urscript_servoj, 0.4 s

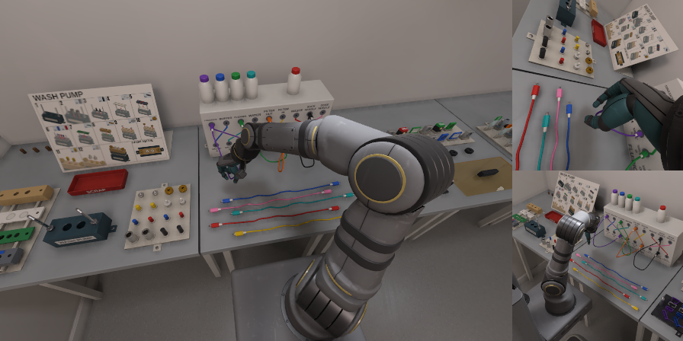R joints 51 18 70 118 4 32 -40, 427 155 136, -10 -6 -99, 61 78 -11, 10, tips 13 23 104, 13 56 105, 5 36 62. Torso joints 569. Base. Head -10 51. Camera 14 146 676, 62 -11 -78, -17 -98 0
servoj([0.8893, 0.3196, 1.2250, 2.0591, 0.0763, 0.5571, -0.6921])
rq_move(222)
set_thumb([0.013, 0.023, 0.104])
set_index([0.013, 0.056, 0.105])
set_middle([0.005, 0.036, 0.062])
set_torso([0.569])
set_base([0.000, 0.000, 0.0000])
set_head([-0.1743, 0.8891])

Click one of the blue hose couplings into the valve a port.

servoj([1.2548, 0.4157, 1.4110, 2.4052, 0.3712, 0.3070, -0.6869])
rq_move(220)
set_middle([0.005, 0.037, 0.062])
set_base([0.000, 0.000, 0.0001])
